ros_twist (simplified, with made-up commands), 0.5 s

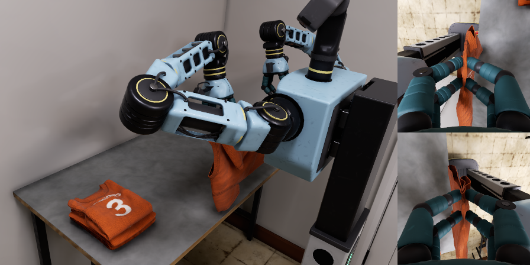R 236 -195 337, -27 0 -96, -96 -1 27, 1, tips 18 -9 129, 19 8 129, -19 8 129, -19 -8 129. L 235 159 337, -27 0 -96, 96 1 -27, 0, tips 19 9 129, 19 -7 129, -19 -8 129, -19 8 129. Base. Camera -219 893 747, 52 -72 -45, -79 -61 8

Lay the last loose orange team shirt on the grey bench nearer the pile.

right_twist: {linear: {x: 0.076, y: 0.002, z: -0.068}, angular: {x: -0.01, y: -0.02, z: 0.00}}
right_gripper: {position: 0.000}
right_thumb: {thumb_x: 0.000, thumb_y: 0.000, thumb_z: 0.000}
right_index: {index_x: 0.000, index_y: 0.000, index_z: 0.000}
right_middle: {middle_x: 0.000, middle_y: 0.000, middle_z: 0.000}
right_ring: {ring_x: 0.000, ring_y: 0.000, ring_z: 0.000}
left_twist: {linear: {x: 0.076, y: 0.001, z: -0.067}, angular: {x: 0.00, y: -0.04, z: 0.00}}
left_gripper: {position: 0.000}
left_thumb: {thumb_x: 0.000, thumb_y: 0.000, thumb_z: 0.000}
left_index: {index_x: 0.000, index_y: 0.000, index_z: 0.000}
left_middle: {middle_x: 0.000, middle_y: 0.000, middle_z: 0.000}
left_ring: {ring_x: 0.000, ring_y: 0.000, ring_z: 0.000}
cmd_vel: {linear: {x: 0.000, y: 0.000}, angular: {z: 0.000}}
